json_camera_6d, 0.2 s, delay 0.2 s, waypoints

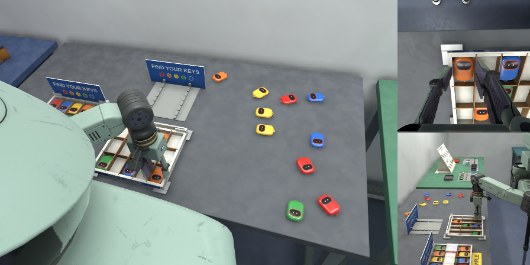R -119 108 846, 9 65 75, -94 -19 28, 44. Base. Camera 736, -9 -65 -75
{"arm": {"position": [-0.119, 0.108, 0.846], "rotation": [-0.328, 0.733, -0.596, -0.941, -0.194, 0.278], "gripper": 0.044}, "base": [0.000, 0.000, 0.000]}

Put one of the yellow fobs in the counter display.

{"arm": {"position": [-0.117, 0.103, 0.841], "rotation": [-0.326, 0.732, -0.598, -0.941, -0.194, 0.276], "gripper": 0.052}, "base": [0.000, 0.000, 0.000]}
